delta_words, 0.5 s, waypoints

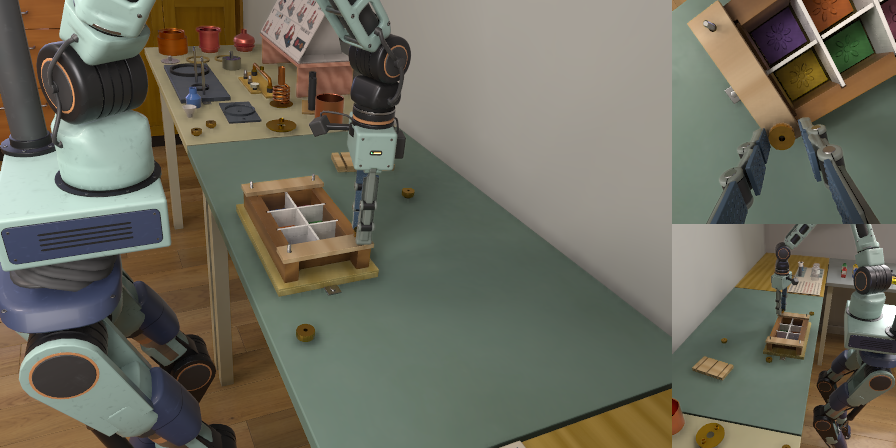R 74 472 788, 0 100 0, -10 0 99, 37. Base. Camera 564, 3 51 86, 100 -6 0

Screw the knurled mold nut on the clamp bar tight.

R right 0 tipaway 0 close 37 B500500500
